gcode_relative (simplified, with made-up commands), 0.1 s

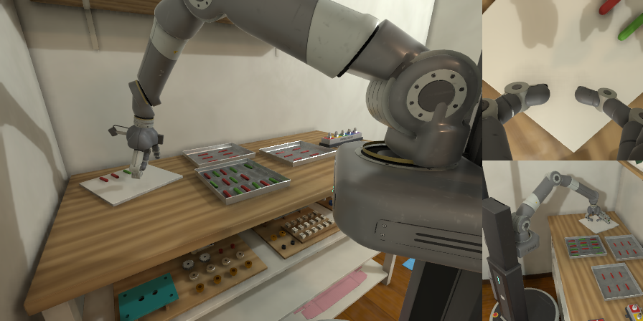R 796 -88 49, 27 2 -96, 48 -87 11, 30, tips 0 -28 158, 30 125 157, 0 25 161, -30 125 157. Base. Camera 177 454 332, 37 -87 -32, -92 -38 -3

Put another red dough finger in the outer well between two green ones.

G91 G1 X25.8 Y5.6 Z-0.8 A0.6 B-1.4 C-6.5 S29.8
